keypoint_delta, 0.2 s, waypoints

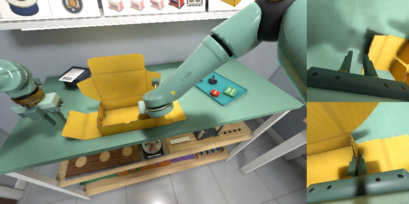R -12 416 363, -12 81 58, 98 0 21, 2. L -362 382 267, 4 100 2, 98 -5 22, 29. Base. Head -11 46. Camera 437, 0 72 70, 100 0 0

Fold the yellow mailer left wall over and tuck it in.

R499509501505499501496499499 L536513509534490508527504506 B500500500
